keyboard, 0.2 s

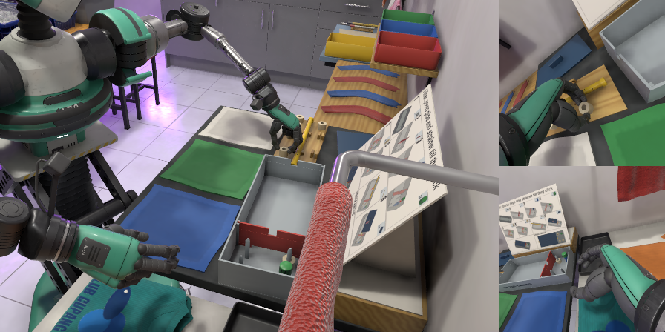R -132 482 458, 43 62 66, 84 0 -55, 50, tips 15 14 125, 24 79 126, 6 79 125, -10 40 66, -21 39 60. L 131 628 1019, -4 100 0, -98 -4 18, 23, tips 15 -30 123, 23 -68 125, 6 -68 125, -10 -40 64, -21 -39 58. Base. Camera 664, 3 57 82, 100 -4 0

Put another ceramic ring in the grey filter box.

L> f4 z9 thumb -1 1 0 ring 0 0 2 little 0 0 1
